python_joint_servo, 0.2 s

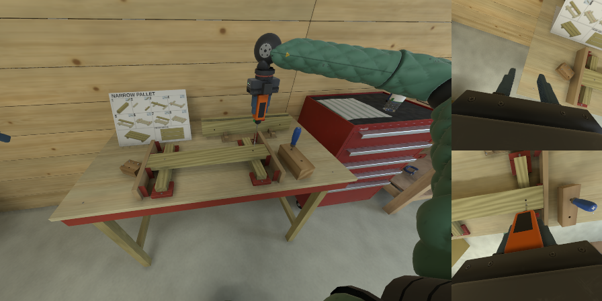R joints 107 52 -93 111 -75 97 55, 701 -241 287, -3 -1 -100, 8 -100 1, 42. L joints 100 97 -81 124 -98 78 32, 599 599 301, 54 4 -84, 8 -100 1, 46. Torso joints 603. Base. Head -9 39. Camera 144 -11 553, 76 -12 -63, -16 -99 0
right.servo_j([1.875, 0.913, -1.627, 1.937, -1.312, 1.697, 0.954])
right.gripper.move(0.042)
left.servo_j([1.747, 1.693, -1.413, 2.166, -1.706, 1.360, 0.567])
left.gripper.move(0.046)
torso.move(0.603)
base.move(0.000, 0.000, 0.000)
head.move(-0.156, 0.681)

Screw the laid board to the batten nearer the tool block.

right.servo_j([1.855, 0.913, -1.633, 1.941, -1.331, 1.681, 0.955])
right.gripper.move(0.032)
